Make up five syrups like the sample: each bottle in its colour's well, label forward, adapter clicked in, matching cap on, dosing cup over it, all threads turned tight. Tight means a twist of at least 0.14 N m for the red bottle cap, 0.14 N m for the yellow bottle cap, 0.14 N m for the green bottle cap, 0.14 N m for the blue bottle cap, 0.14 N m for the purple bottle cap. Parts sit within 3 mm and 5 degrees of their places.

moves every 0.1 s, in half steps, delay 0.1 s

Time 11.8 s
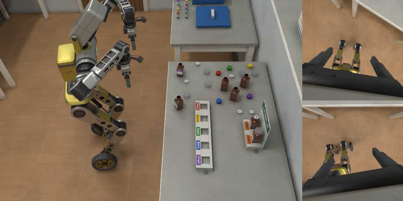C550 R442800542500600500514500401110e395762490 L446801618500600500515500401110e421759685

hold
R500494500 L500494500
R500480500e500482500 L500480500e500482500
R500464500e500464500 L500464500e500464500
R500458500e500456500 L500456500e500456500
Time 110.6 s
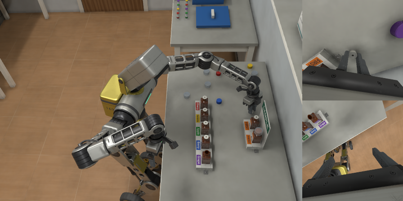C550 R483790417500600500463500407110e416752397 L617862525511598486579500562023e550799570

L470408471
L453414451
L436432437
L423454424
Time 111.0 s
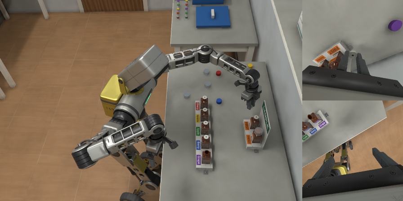C550 R482790417500600500463500407110e416752396 L609844517511598486578500562023e550790573

L417472419
L416484417
L416490417e504482470
L416490417e504480462
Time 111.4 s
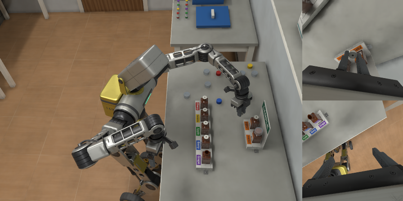C550 R482790417500600500463500407110e416752396 L591838500511598486578500562023e550786571

L416490417
L416492417
L416490417
L416490417
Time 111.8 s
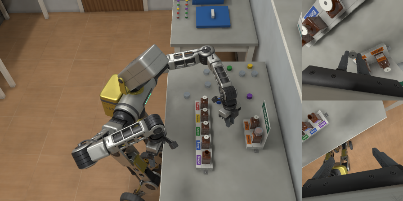C550 R482790417500600500463500407110e416752396 L570836480511598486578500562023e550782558

L416490417
L416490417
L416490417
L419492417
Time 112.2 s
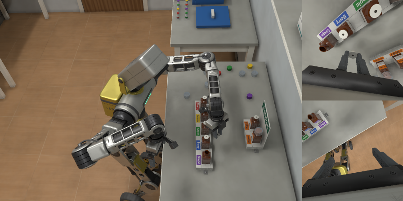C550 R482790417500600500463500407110e416752396 L552834462511599487578500562023e548779542

L421496423
L440506441
L460512461
L481510482
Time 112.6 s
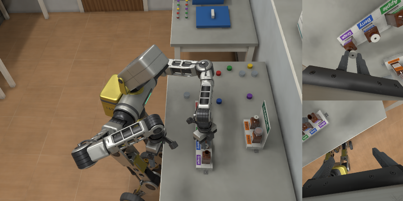C550 R482790417500600500463500407110e416752396 L539835449511599487578500562023e544779528

L494504494
hold
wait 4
L503502500
L506504497
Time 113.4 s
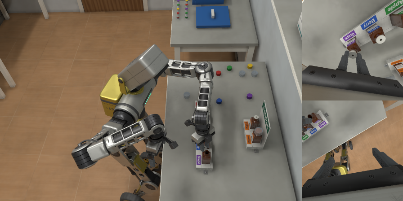C550 R482790417500600500463500407110e416752396 L538835449511598486579500562023e543779528

L508506494
L508508494
L507508496
L507506496
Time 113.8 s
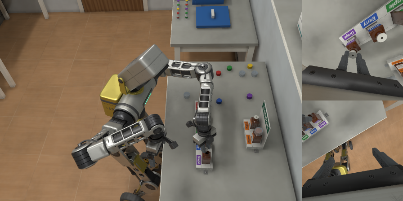C550 R482790417500600500463500407110e416752396 L540837448511598486579500562023e543780527

L507506496
L506508494
L504510496
L503512497
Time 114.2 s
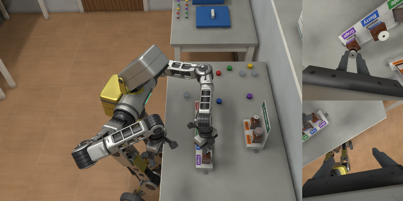C550 R482790417500600500463500407110e416752396 L541838447511598486579500562023e543782526

L501512499
L500512500
L500510500
hold
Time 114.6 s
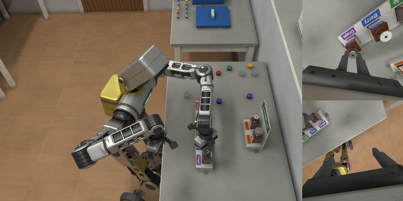C550 R482790417500600500463500407110e416752396 L541841446511598486579500562023e543783526

hold
L500500500500500500511
hold
hold
